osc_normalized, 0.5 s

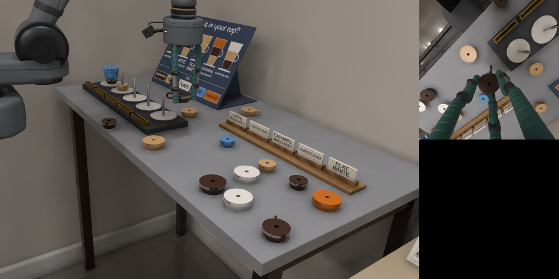R 537 -108 126, 0 1 -100, -2 100 1, 47. Base. Camera -18 -987 444, 55 74 -39, 81 -58 5

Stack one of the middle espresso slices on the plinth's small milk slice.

[0.015, 0.357, 0.073, -0.011, -0.001, 0.553, 0.41, 0.000, 0.000, 0.000]
